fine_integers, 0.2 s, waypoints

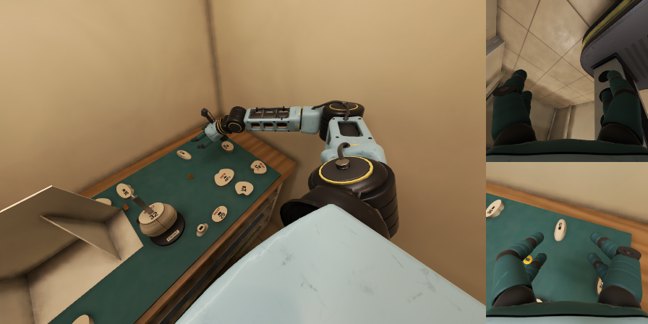R 603 -311 1005, 73 28 -62, 36 -93 -1, 66, tips 19 -41 132, 19 41 131, -19 42 131, -19 -42 131. L -78 289 505, -42 -12 -90, 62 -76 -19, 112, tips 19 66 131, 19 -66 131, -19 -66 131, -19 66 131. Base. Head -46 50. Camera 105 -56 1478, 44 -46 -77, -72 -70 0
60275,-31108,100543,-26459,-4789,-12726,6639,1854,-4113,13151,1857,4146,13128,-1857,4153,13125,-1857,-4166,13117,-7848,28878,50507,-28289,-10783,6942,11170,1857,6608,13105,1857,-6614,13101,-1857,-6614,13101,-1857,6610,13103,0,0,0,-7974,8800

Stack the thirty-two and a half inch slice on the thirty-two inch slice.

60906,-37480,98543,-27508,-1888,-13362,6667,1854,-4097,13129,1857,4177,13127,-1857,4256,13117,-1857,-4255,13109,-7887,28877,50561,-28297,-10787,6901,11170,1857,6608,13105,1857,-6616,13100,-1857,-6615,13100,-1857,6610,13103,-12,6,-2,-7942,8802
